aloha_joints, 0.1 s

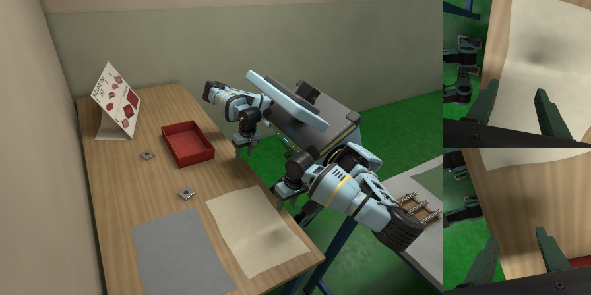R joints 140 26 -81 122 109 -97 7, 375 -68 920, 0 -1 -100, 100 1 0, 49. L joints 153 60 -95 132 -67 95 -17, 376 242 920, 0 0 -100, 100 1 0, 48. Torso joints 269. Base. Camera 911 663 1688, -39 -67 -63, -89 45 6
[2.673, 1.041, -1.661, 2.308, -1.171, 1.655, -0.292, 0.44, 2.440, 0.455, -1.413, 2.127, 1.904, -1.686, 0.130, 0.44, 0.269, 0.000, 0.000, 0.000]

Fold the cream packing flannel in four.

[2.672, 1.041, -1.662, 2.307, -1.172, 1.655, -0.294, 0.44, 2.440, 0.454, -1.413, 2.125, 1.904, -1.686, 0.128, 0.44, 0.269, 0.000, 0.007, 0.002]
